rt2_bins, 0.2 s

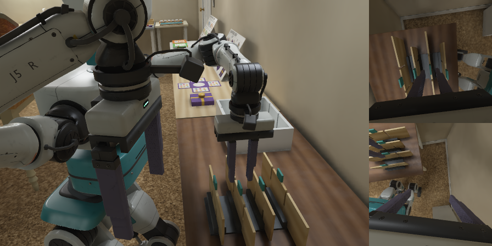R 307 -372 306, 0 1 -100, 0 -100 -1, 128. L 445 -89 146, -1 1 -100, -95 -31 1, 34. Base. Camera 460 -678 592, -23 86 -45, 97 23 -5

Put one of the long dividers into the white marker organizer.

0 128 128 128 128 128 128 0 128 127 126 128 128 126 186 128 128 128
